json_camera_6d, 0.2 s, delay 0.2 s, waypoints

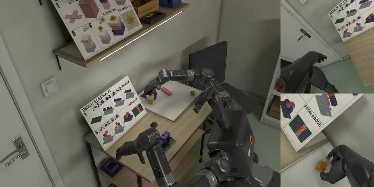R 72 34 1880, 7 79 60, -96 -11 25, 28, tips 15 17 124, 15 77 125, 6 43 74, -10 40 66, -22 39 60. L -39 306 1231, 7 79 60, 91 20 -37, 96, tips 15 12 123, 21 -106 124, 4 -106 125, -13 -107 122, -28 -104 102. Base. Camera 2001, -7 -79 -61
{"right": {"position": [0.072, 0.034, 1.880], "rotation": [-0.265, 0.600, -0.755, -0.962, -0.107, 0.252], "gripper": 0.028, "thumb": [0.015, 0.017, 0.124], "index": [0.015, 0.077, 0.125], "middle": [0.006, 0.043, 0.074], "ring": [-0.010, 0.040, 0.066], "little": [-0.022, 0.039, 0.060]}, "left": {"position": [-0.039, 0.306, 1.231], "rotation": [0.410, -0.575, 0.708, 0.909, 0.199, -0.365], "gripper": 0.096, "thumb": [0.015, 0.012, 0.123], "index": [0.021, -0.106, 0.124], "middle": [0.004, -0.106, 0.125], "ring": [-0.013, -0.107, 0.122], "little": [-0.028, -0.104, 0.102]}, "base": [0.000, 0.000, 0.000]}

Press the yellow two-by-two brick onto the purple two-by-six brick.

{"right": {"position": [0.073, 0.042, 1.886], "rotation": [-0.277, 0.598, -0.752, -0.959, -0.117, 0.260], "gripper": 0.024, "thumb": [0.015, 0.021, 0.124], "index": [0.015, 0.073, 0.125], "middle": [0.006, 0.043, 0.074], "ring": [-0.010, 0.040, 0.066], "little": [-0.022, 0.040, 0.059]}, "left": {"position": [-0.039, 0.306, 1.231], "rotation": [0.410, -0.574, 0.708, 0.909, 0.200, -0.365], "gripper": 0.096, "thumb": [0.015, 0.012, 0.123], "index": [0.021, -0.106, 0.124], "middle": [0.004, -0.106, 0.125], "ring": [-0.013, -0.107, 0.122], "little": [-0.028, -0.104, 0.102]}, "base": [0.000, 0.000, 0.000]}
